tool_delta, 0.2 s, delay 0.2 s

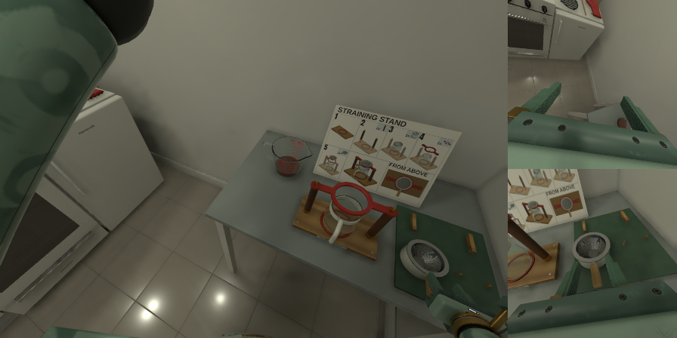R 483 574 136, 41 53 74, 88 -1 -48, 45. L -427 111 230, -21 68 71, 73 -37 57, 110. Base. Head 6 47. Camera 683, 0 73 68, 100 0 0

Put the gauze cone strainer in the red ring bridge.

R491507499502501498500 L501500500 B500500500
